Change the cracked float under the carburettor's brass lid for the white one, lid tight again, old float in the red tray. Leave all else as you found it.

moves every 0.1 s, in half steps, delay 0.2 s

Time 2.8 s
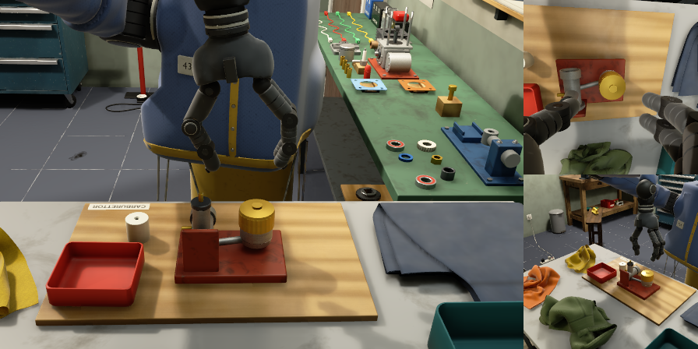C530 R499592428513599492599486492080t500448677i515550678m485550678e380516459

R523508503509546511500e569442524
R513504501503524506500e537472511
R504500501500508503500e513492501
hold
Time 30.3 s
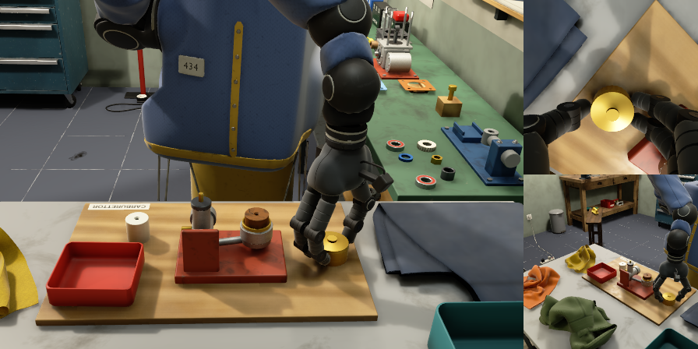C530 R533629428500600500423500436052t500463676i515536678m485538678e447485475

hold
hold
R497496503
hold
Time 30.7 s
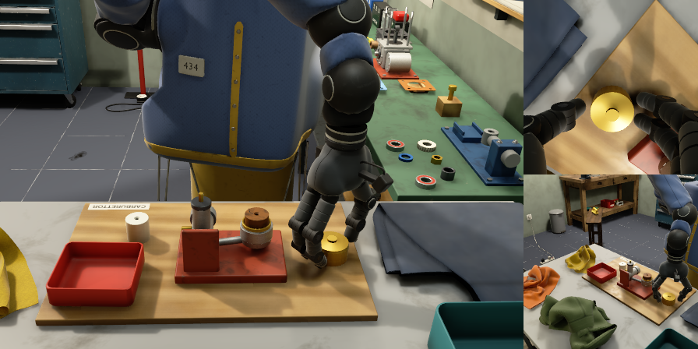C530 R533630428500600500423500436065t500455676i515543678m485543678e447485475

hold
hold
R501486501
R500470500
R499452501
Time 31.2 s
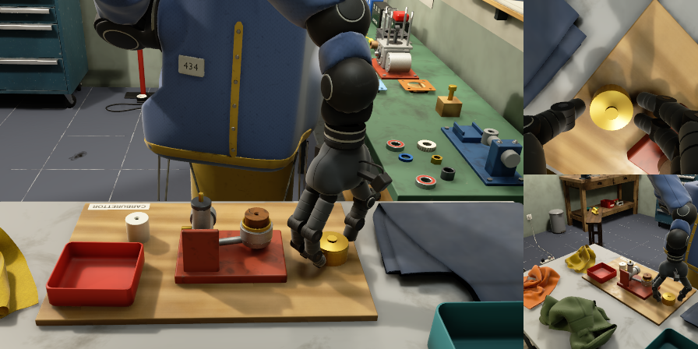C530 R533629428500600500423500436065t500455676i515543678m485543678e447484475

R492440503t500504500i500496500m500496500
R469432503t500505500i500495500m500495500
R445432502i500495500m500495500
R425446499t500505500i500495500m500495500
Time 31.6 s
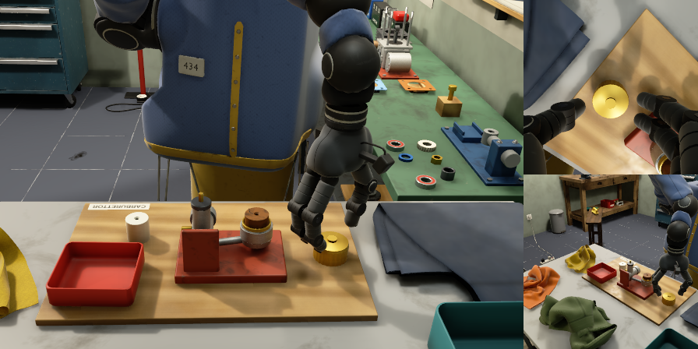C530 R532620428500600499423500436064t500456676i515543678m485543678e444480479

R412464500t500505500i500495500m500494500
R414478499t500505500i500495500
R426488500501498501500t500504499i500496499m500496499
R445496502t500502500i500498500m500499500
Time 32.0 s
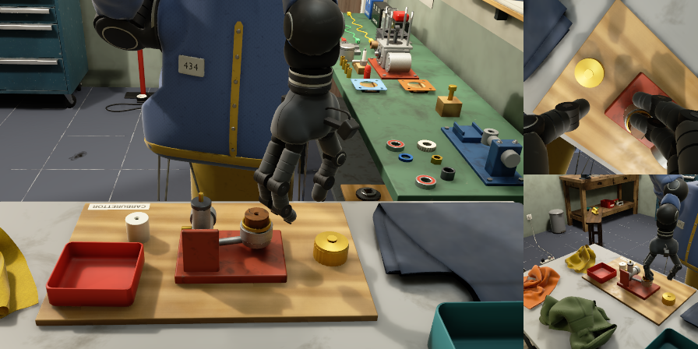C530 R516609428501600499423500436052t500462676i515537678m485536678e430472485

R463498500e480494509
R483498500
hold
hold
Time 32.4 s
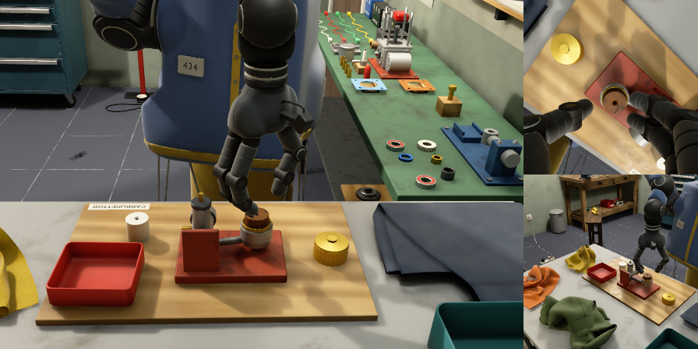C530 R503607428501600500424500435045t500465676i515534678m485533678e420469488

hold
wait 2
R504498501
hold
hold
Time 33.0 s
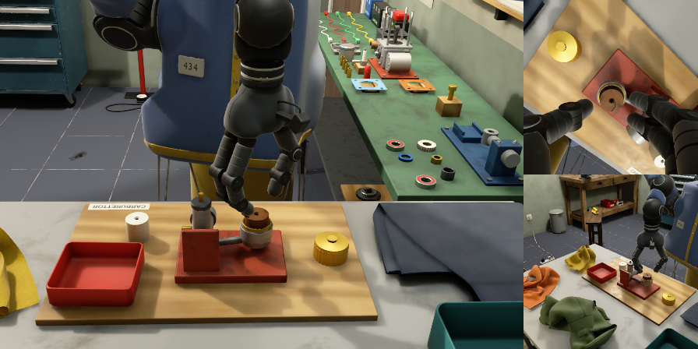C530 R502607428500600500424500435046t500465676i515533678m485534678e420469489

hold
R501510504
R501520504
R501528501
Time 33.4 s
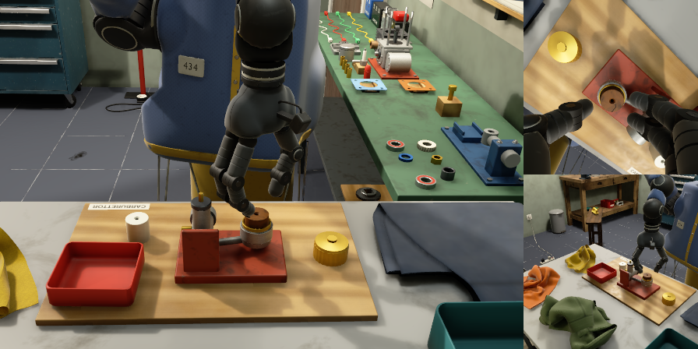C530 R503608428500600500424500435045t500465676i515533678m485534678e420469489

R501532501t500504500i500495500m500495500
R503526503t500511500i500489500m500489500
R503514503t500503499i500497499m500497499
Rt500502500i500497500m500497500
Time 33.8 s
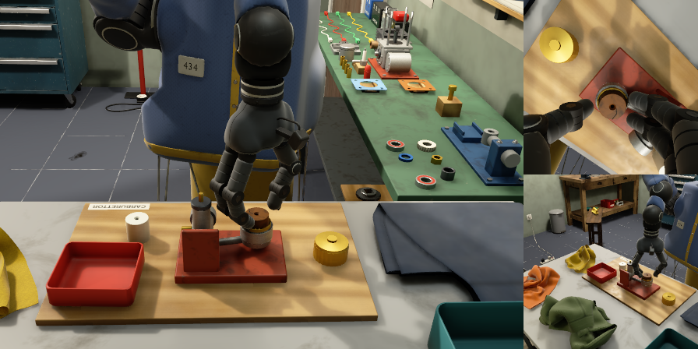C530 R503614428500600500424500435041t500467676i515531678m485531678e421472485

Rt500501500i500499500m500499500
R501498501t500506499i500495499m500495499
Rt500509498i500492498m500492498
Rt500510498i500492498m500492498
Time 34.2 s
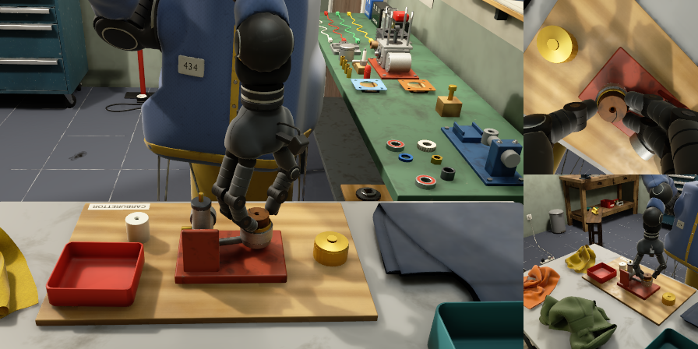C530 R503615428500600500424500435032t500472676i515527678m485527678e421472484

R501492501
R503484503t500509497i500492498m500492498
R503474503
R501468501
